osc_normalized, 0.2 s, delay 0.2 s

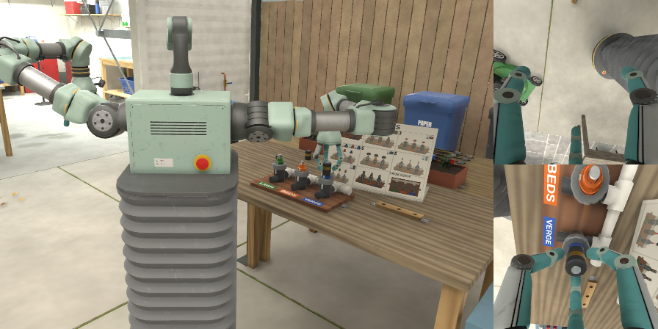R 335 -499 142, 0 0 -100, 43 -90 0, 41, tips 0 -29 146, 24 14 146, -24 14 147. L 334 385 313, 0 0 -100, 0 -100 0, 142, tips 0 82 147, 71 -41 147, -71 -41 147. Base. Camera -1133 -149 644, 95 -3 -32, -3 -100 2

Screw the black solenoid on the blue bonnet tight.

[0.003, 0.003, 0.000, 0.007, -0.002, 0.113, 0.68, 0.000, 0.044, 0.000, -0.038, -0.019, 0.000, 0.006, -0.006, 0.000, 0.000, 0.000, 0.000, 0.000, 0.000, 0.000, -1.00, 0.000, 0.000, 0.000, 0.000, 0.000, 0.000, 0.000, 0.000, 0.000, 0.000, 0.000, 0.000]
